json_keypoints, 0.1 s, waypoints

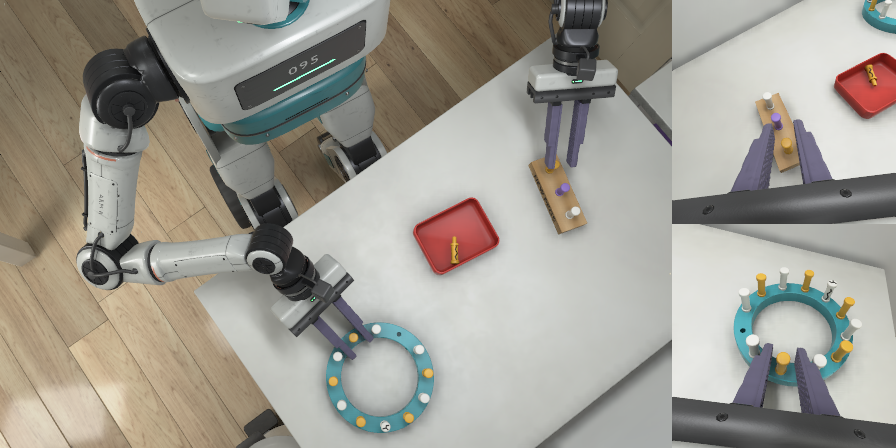R 514 -111 39, 70 20 -68, 27 -96 -1, 30. L 411 348 91, 65 -29 -71, -41 -91 0, 26. Base. Camera 529 -146 1221, -18 9 -98, 48 88 -1
{"right": {"points": [429.2, -135.6, 120.1, 507.0, -87.1, 38.7, 520.7, -135.1, 38.5]}, "left": {"points": [333.5, 382.2, 176.1, 401.6, 326.6, 91.1, 420.5, 369.0, 91.3]}, "base": [0.0, 0.0, 0.000]}

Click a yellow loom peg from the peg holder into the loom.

{"right": {"points": [428.5, -136.7, 110.6, 503.2, -88.5, 26.3, 517.3, -136.3, 26.2]}, "left": {"points": [333.9, 382.7, 156.3, 401.8, 327.1, 71.3, 420.8, 369.5, 71.4]}, "base": [-0.2, -0.1, 0.000]}
